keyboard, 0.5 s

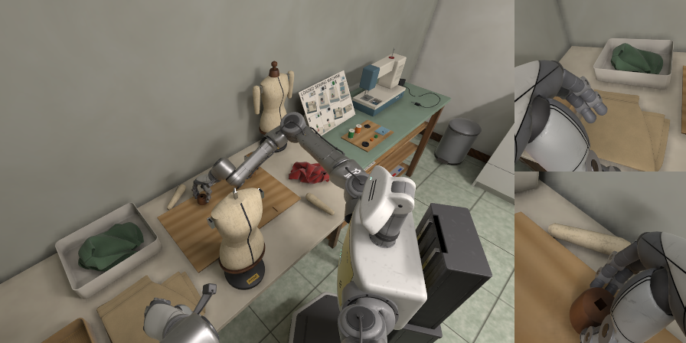R -289 1015 907, -11 98 -17, -83 0 55, 43, tips 14 23 135, 26 81 136, 7 82 137, -11 43 71. L -204 706 273, 10 91 41, 97 0 -23, 61, tips 12 -13 134, 25 -89 135, 7 -89 136, -11 -44 71. Base. Camera 1063, -2 69 73, 100 3 0

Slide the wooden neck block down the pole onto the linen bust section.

R> d17 r90 s27 q1 x15
